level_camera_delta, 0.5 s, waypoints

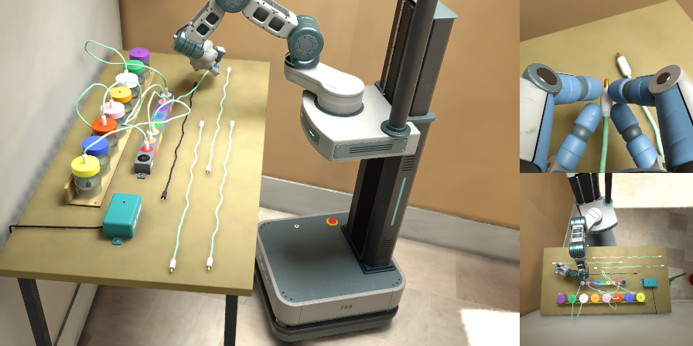R -107 980 1924, 32 60 73, 48 56 -67, 18, tips 0 -19 154, 15 0 153, 0 18 155, -19 0 155. Base. Camera 1049, 4 61 79, 100 -6 0

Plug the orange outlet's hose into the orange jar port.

R499496499501500499485t500499500i500500500m500496498r504500498
